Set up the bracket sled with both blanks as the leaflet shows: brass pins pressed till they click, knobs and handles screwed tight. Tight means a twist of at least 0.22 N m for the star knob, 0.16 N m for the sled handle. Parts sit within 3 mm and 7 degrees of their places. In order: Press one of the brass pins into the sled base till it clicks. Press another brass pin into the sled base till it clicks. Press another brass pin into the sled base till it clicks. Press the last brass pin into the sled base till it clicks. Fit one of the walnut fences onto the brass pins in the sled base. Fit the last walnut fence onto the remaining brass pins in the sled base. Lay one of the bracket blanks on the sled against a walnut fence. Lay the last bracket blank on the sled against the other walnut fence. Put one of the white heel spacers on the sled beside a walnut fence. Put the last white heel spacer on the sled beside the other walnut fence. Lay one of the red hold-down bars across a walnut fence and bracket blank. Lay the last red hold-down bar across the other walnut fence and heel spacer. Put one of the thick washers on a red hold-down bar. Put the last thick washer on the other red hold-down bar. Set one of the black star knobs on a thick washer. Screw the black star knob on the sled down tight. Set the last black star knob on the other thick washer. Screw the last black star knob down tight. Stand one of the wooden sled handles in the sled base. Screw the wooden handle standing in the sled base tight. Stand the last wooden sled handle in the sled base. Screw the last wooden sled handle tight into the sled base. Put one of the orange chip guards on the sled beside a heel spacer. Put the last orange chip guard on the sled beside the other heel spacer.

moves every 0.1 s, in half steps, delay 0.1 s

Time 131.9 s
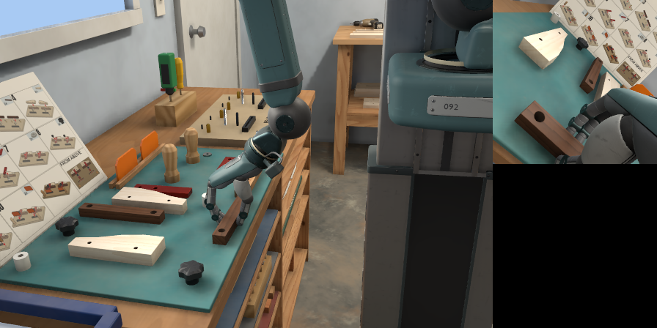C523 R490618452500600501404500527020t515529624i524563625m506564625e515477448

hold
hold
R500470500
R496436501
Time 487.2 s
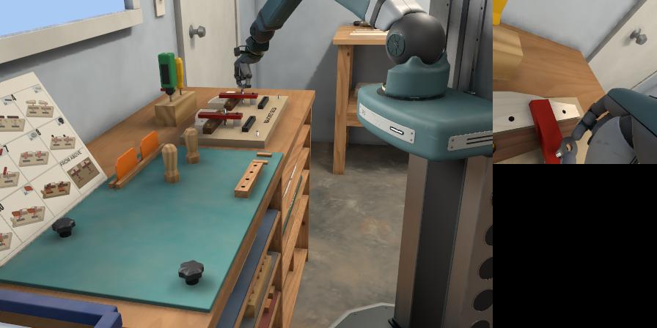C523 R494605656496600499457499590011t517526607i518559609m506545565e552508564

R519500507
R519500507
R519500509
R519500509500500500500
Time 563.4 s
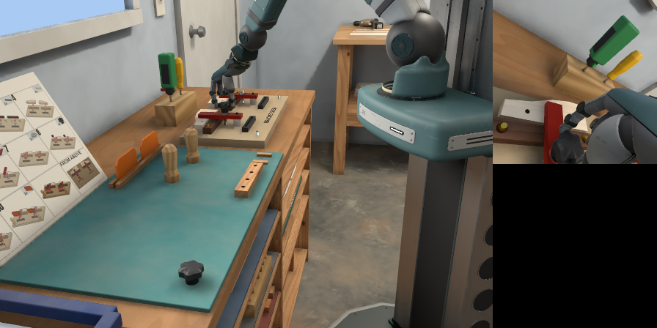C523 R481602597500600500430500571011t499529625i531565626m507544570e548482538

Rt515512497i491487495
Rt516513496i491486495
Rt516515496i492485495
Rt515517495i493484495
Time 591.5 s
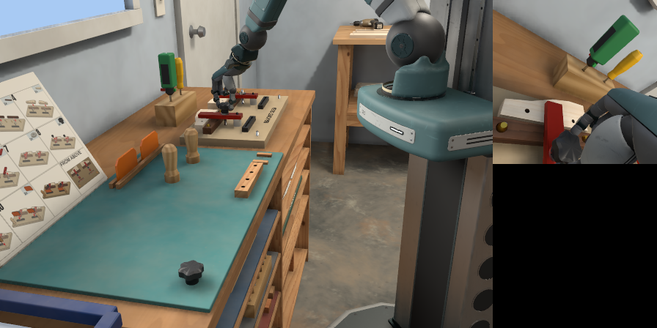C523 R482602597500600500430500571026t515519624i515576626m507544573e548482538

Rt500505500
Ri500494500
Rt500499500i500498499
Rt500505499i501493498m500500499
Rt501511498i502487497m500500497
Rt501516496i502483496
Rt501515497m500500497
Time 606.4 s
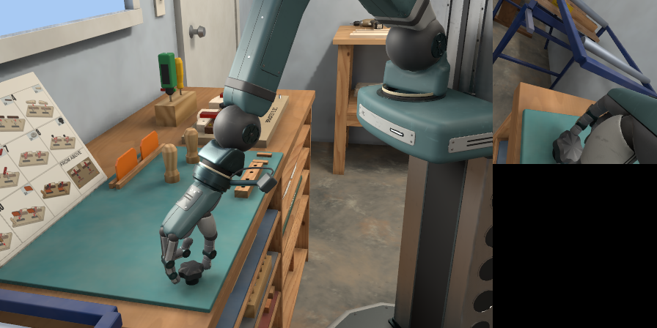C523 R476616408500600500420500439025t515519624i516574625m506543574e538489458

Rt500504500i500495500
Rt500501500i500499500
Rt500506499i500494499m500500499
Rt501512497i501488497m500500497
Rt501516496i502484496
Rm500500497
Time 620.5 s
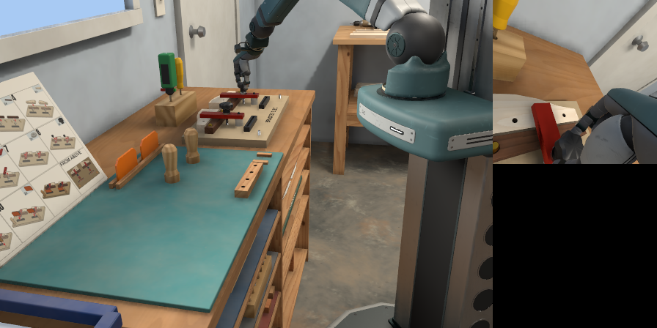C523 R495601655499600500453499588023t517521624i514574626m506544570e553505563

Rt482504500i517496500
Rt480509500i520491500
Rt486510500i512490500
Rt498512500i502488499
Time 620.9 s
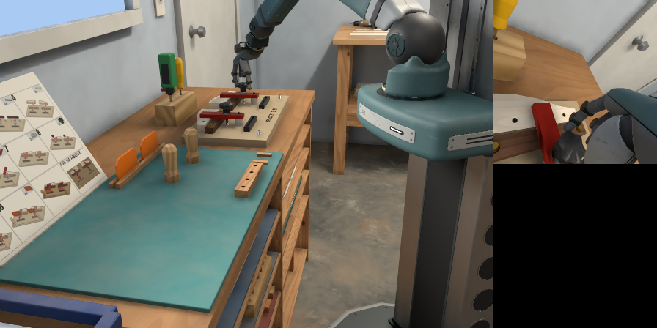C523 R495601655499600500453499589020t500523625i530571626m506544570e553505563

Rt509516499i493485496
Rt513517499i490484495
Rt515511500i492488496
Rt515510499i492489496
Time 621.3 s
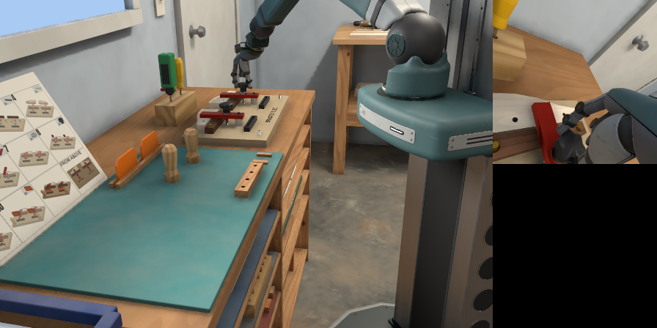C523 R495602655499600500454499589007t497531625i533562625m506544570e553505563

Rt516511499i492489496
Rt516512497i491489495
Rt516514496i490488495
Rt516515495i490487495
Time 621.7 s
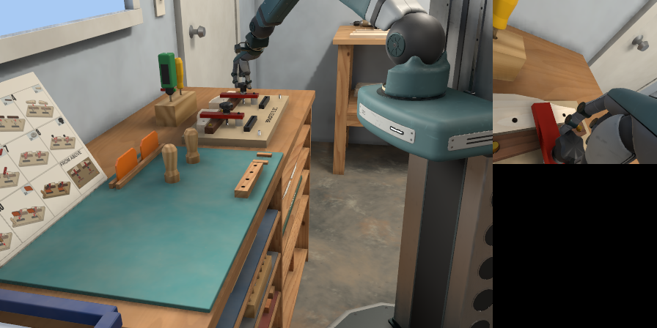C523 R495602655499600500453499589013t502527625i529565626m506544570e553505563

Rt515517495i491485495
Rt513518494i494484495
Rt511519495
Rt504499499i498501500
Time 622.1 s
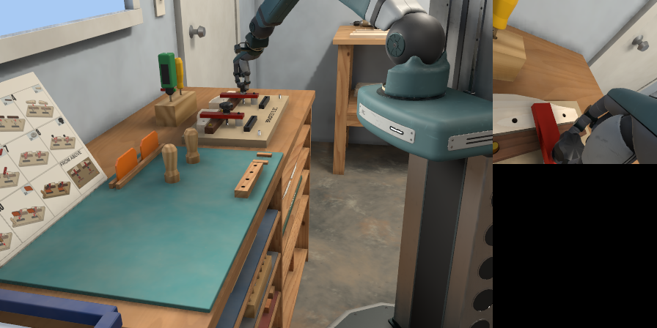C523 R495602656499600500453499588019t513523625i516570626m506544570e553506563

Rt502496499i499504500
Rt499496499i499504500
R513500503t493497500i506502500
Rt484502500i514498500
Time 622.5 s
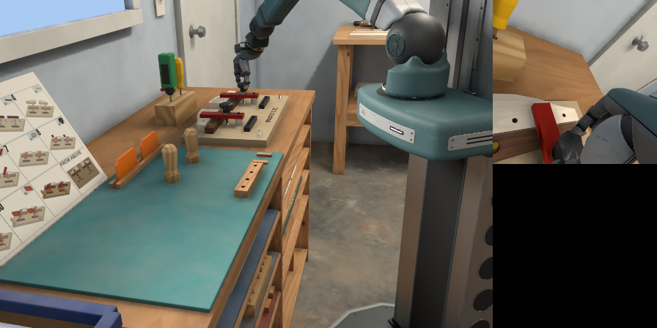C523 R495601655499600500453499588024t517521624i514574626m506544570e553505563

Rt480507500i520493500
Rt483510500i516491500
Rt493511500i506489499
Rt505515500i496486498
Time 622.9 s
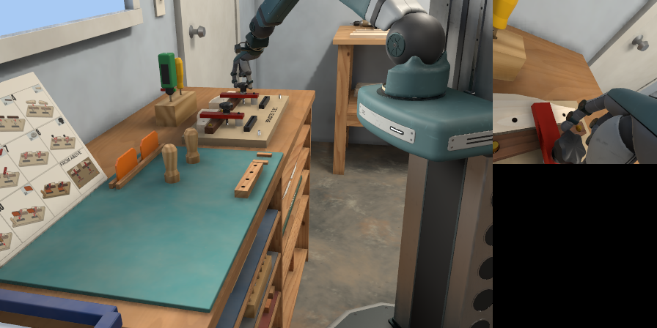C523 R495602655499600500453499589017t497524624i533569626m506544570e553505563

Rt513517499i491483496
Rt515511500i492488497
Rt515511499i492488496
Rt515511499i491489496
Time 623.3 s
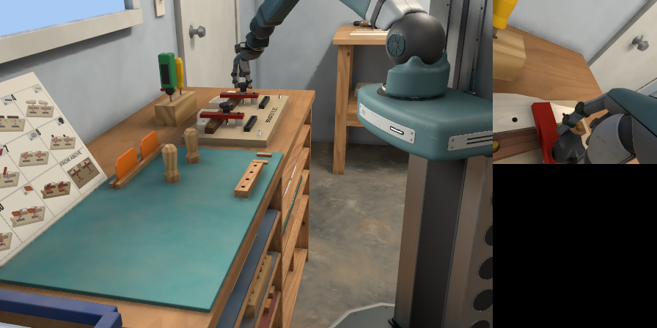C523 R495602655499600500454499589007t497531625i533562626m506544570e553505563

Rt515512498i491489495
Rt516513497i490488495
Rt516514496i490487495
Rt516516495i491486495
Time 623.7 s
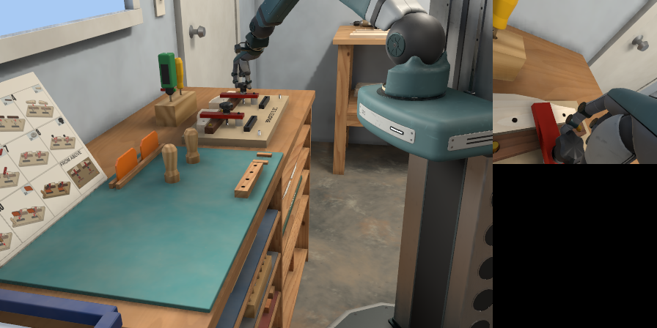C523 R495602655499600500453499589014t503526625i528566626m506544570e553505563

Rt515517495i493484495
Ri495483495
Rt505500499i496501500
Rt502497499i498503500
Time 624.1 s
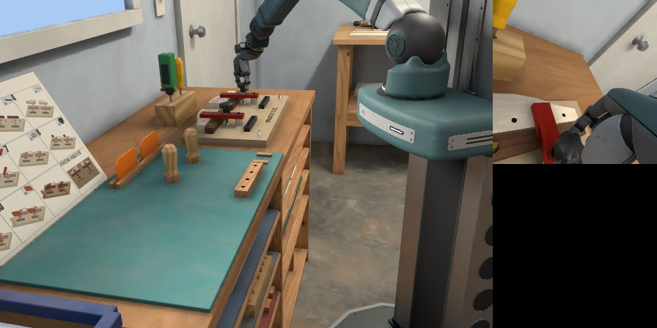C523 R495602656499600500453499589019t515523625i516570626m506544570e553506563

Rt501496499i500504500
Rt497497500i503503500
Rt488499500i511500500
Rt481505500i518495500
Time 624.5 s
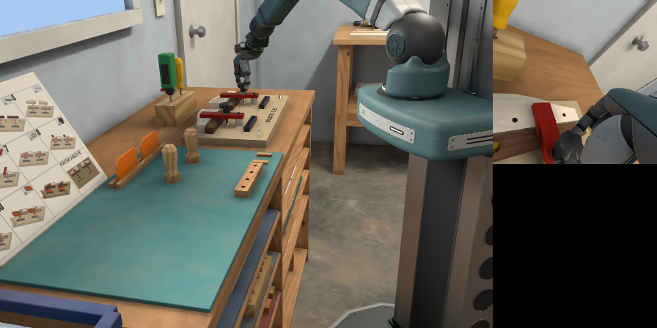C523 R495602655499600500453499589025t517520624i515575626m506544570e553505563

Rt480510500i518491500
Rt488511500i510490500
Rt501513500i500487498
Rt511516499i492484496
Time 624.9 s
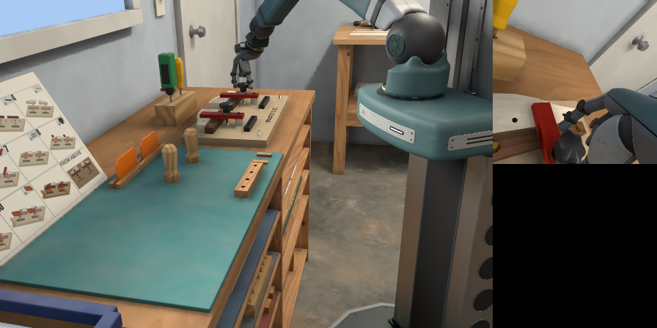C523 R495602655499600500453499589014t495526624i535567626m506544570e553505563

Rt514517499i491484495
Rt515511500i492488496
Rt515510499i491488496
Rt516511498
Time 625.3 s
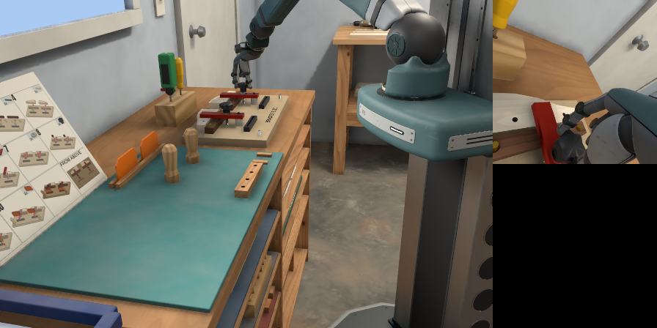C523 R495602655499600500454499589007t497531624i533562625m506544570e553505563

Rt516512497i490488495
Rt516514496i490488495
Rt516515496i490487495
Rt515517495i492485495
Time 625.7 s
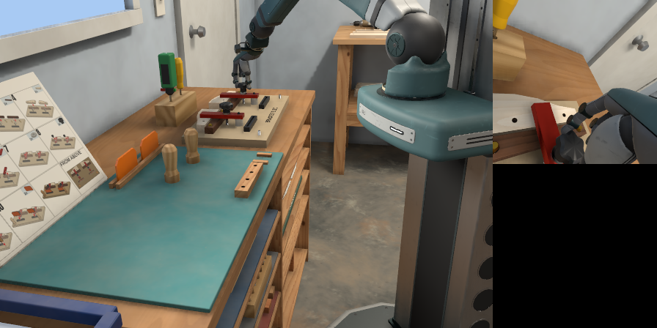C523 R495602656499600500453499589016t504525625i526567626m506544570e553506563

Rt514518495i495483495
Ri498483495
Rt503499499i497502500
Rt501496499i498505500
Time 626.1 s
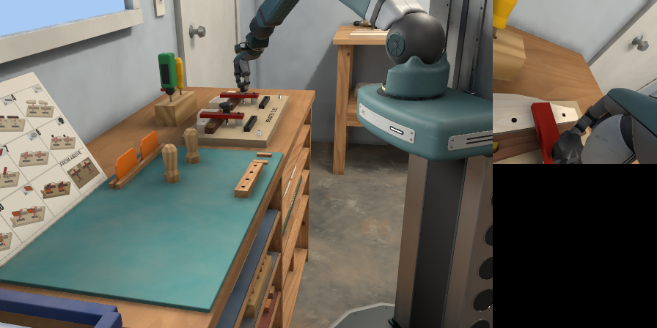C523 R495602656499600500453499589019t515523625i516570626m506544570e553506563

Rt499495500i500504500
Rt492498500i508502500
Rt484503500i516497500
Rt479508500i519492500
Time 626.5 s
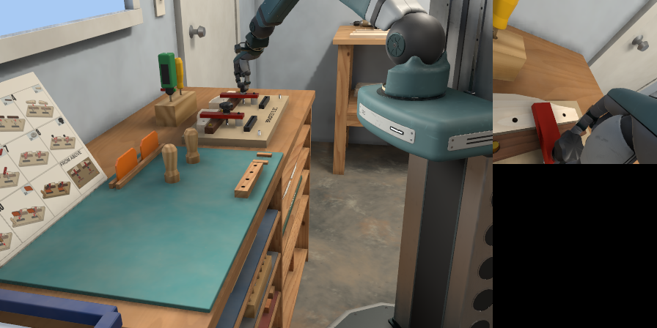C523 R495602655499600500453499588025t516520624i514575626m506544570e553505563

Rt485510500i514490500
Rt496512500i504489499
Rt508516499i495485497
Rt513517499i491483496
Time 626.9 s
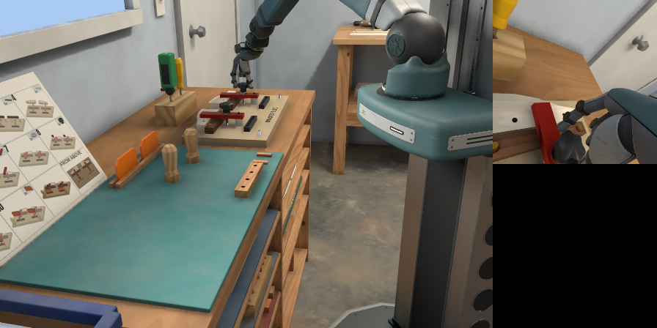C523 R495602655499600500453499589014t495526625i535567626m506544570e553505563

Rt515511500i492488497
Ri491488496
Rt515511498i491489495
Rt515512497i491488495
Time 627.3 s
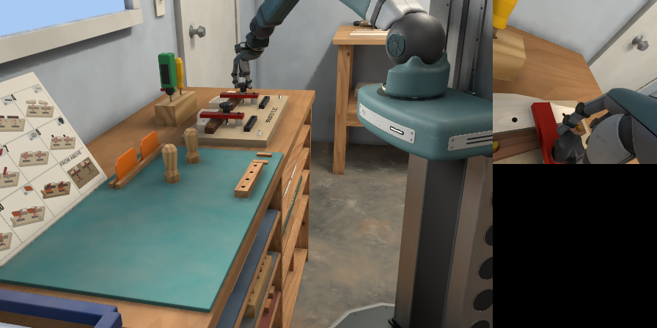C523 R495602655499600500454499589010t499529625i532563626m506544570e553505563

Rt516513496i491488495
Rt516515496i490487495
Rt516516495i491486495
Rt514518495i493485495
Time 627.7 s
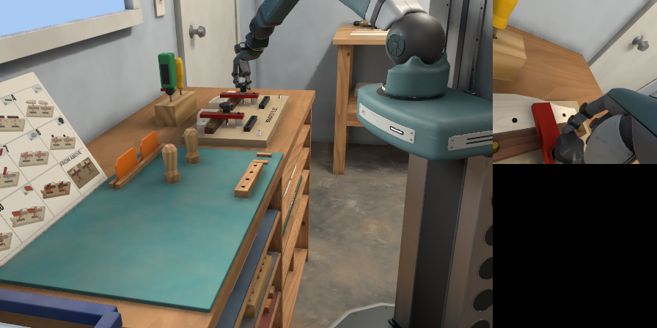C523 R495602656499600500453499589017t506524625i525568626m506544570e553506563

Ri496483495
Rt504500499i496501500
Rt502497499i498504500
Rt501496499i499504500
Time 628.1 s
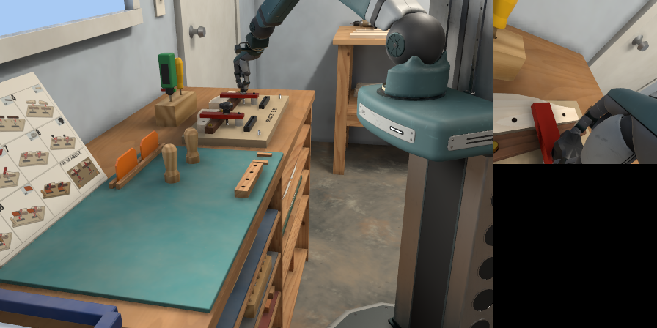C523 R495602656499600500453499588020t516523625i515571626m506544570e553506563

Rt495497500i504502500
Rt486500500i512499500
Rt480506500i519494500
Rt481510500i517491500
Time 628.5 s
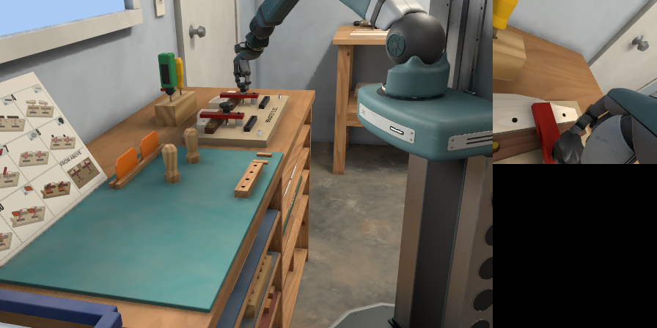C523 R495602655499600500453499589025t514519624i516575626m506544570e553505563

Rt491511500i508490499
Rt503514500i498487498
Rt512517499i491484496
Rt516512500
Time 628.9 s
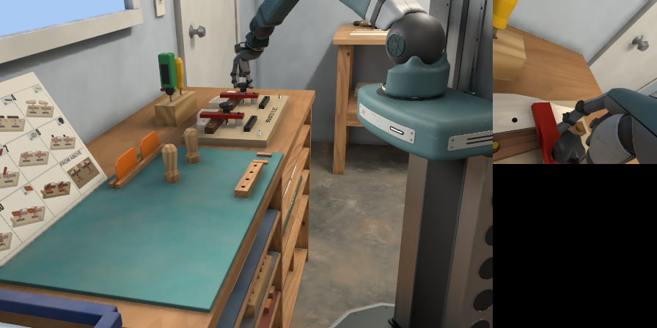C523 R495602655499600500453499589009t495530624i534564625m506544570e553505563

hold
Rt515510499i492488496
Rt515512498i491488496
Rt516513497i490488495
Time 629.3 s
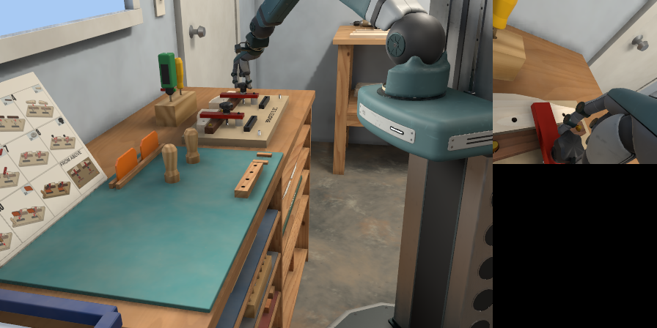C523 R495602656499600500454499589010t499529625i532563626m506544570e553505563

Rt516514496i490487495
Rt516516495i491486495
Rt515517495i493484495
Rt513519494i495483495
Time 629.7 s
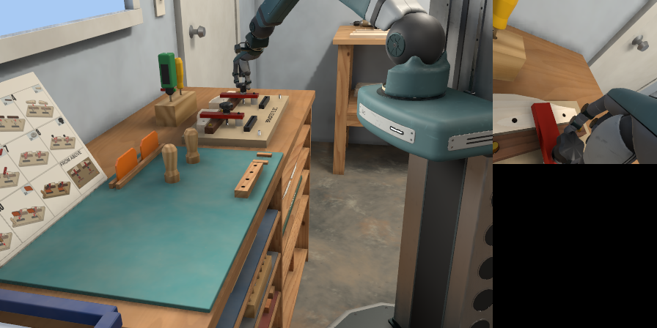C523 R495602656499600500453499589018t508524625i522569626m506544570e553505563

Rt506500499i495500499
Rt503498499i497502500
Rt501496500i499504500
Rt498497500i502503500
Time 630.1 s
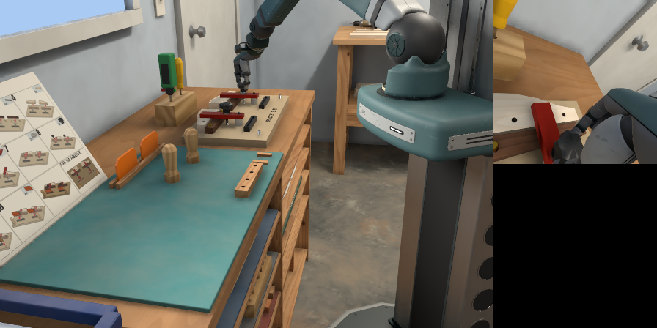C523 R495602656499600500453499588022t516522624i514572626m506544570e553505563

Rt490499500i509501500
Rt482504500i517496500
Rt480509500i519491500
Rt486510500i512490500
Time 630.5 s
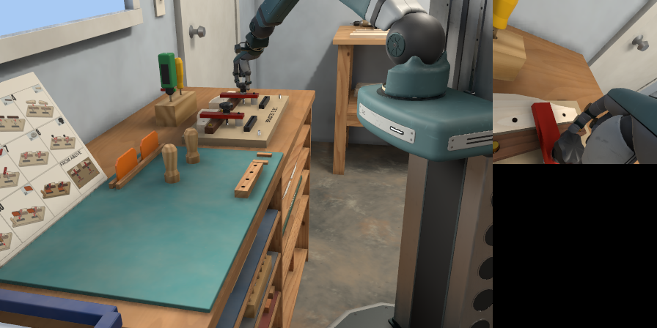C523 R495602655499600500453499589025t511520625i519575626m506544570e553505563

Rt498513500i502488499
Rt509516500i493485497
Rt514517499i491483495
Rt515511500i492488496
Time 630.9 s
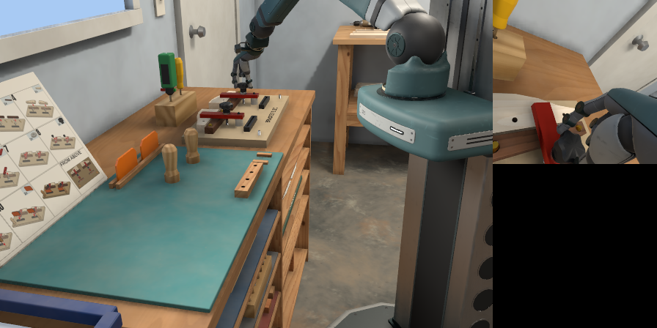C523 R495602655499600500454499589008t496530625i533563626m506544570e553505563

Rt516510499i492488496
Rt516510498i491488495
Rt516512497i491488495
Rt516513496i490488495
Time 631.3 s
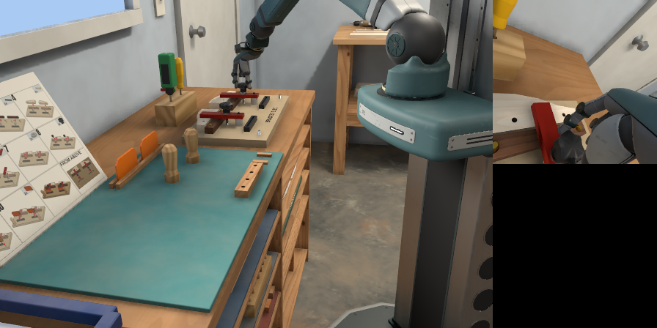C523 R495602656499600500454499589011t500528625i531564626m506544570e553505563

R513500503t516515496i490487495
Rt516516495i491486495
Ri493484495
Rt511519494
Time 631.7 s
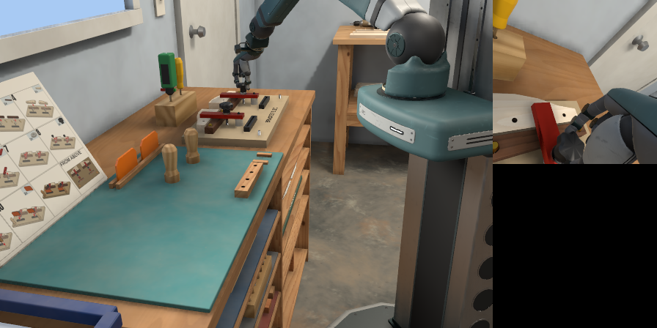C523 R495602656499600500453499588018t510524625i521570626m506544570e553506563

Rt503499500i496501500
Rt501496500i498504500
Rt499495500i500504500
Rt493497500i506502500
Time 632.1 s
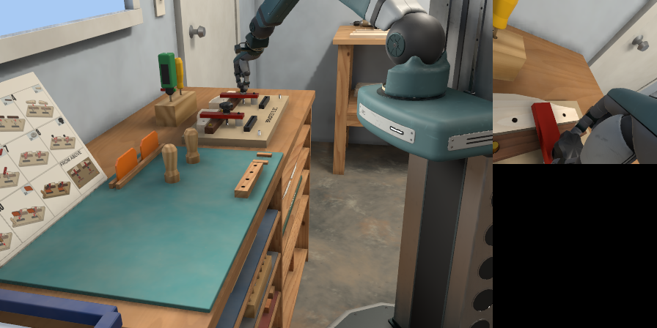C523 R495602655499600500453499588022t517522625i514573626m506544570e553506563

Rt484501500i514498500
Rt479507500i519493500
Rt482510499i515491500
Rt494512499i507489499
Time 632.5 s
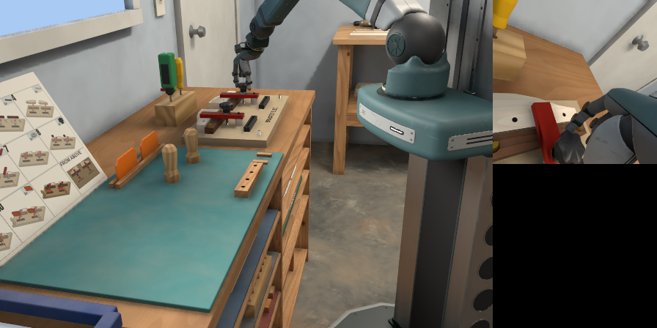C523 R495602655499600500453499589023t503521625i527573626m506544570e553505563

Rt506515500i497486498
Rt513517499i491483496
Rt515511500i491487496
Rt515511499
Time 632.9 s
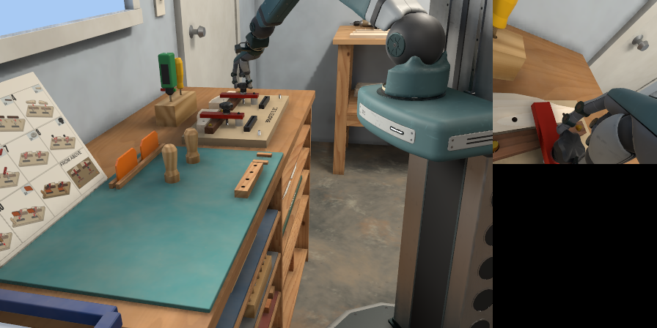C523 R495602655499600500454499589008t497531625i534562626m506544570e553505563

Rt515510499i491488496
Rt515512498i491488495
Rt515513497i490488495
Rt516514496i490487495
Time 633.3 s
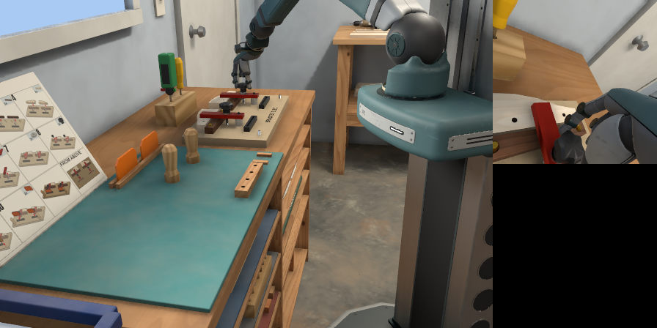C523 R495602656499600500453499589012t501527625i530565626m506544570e553506563

Rt516516495i491486495
Rt514517495i493484495
Rt512518494i496483495
Rt505500499i496500500
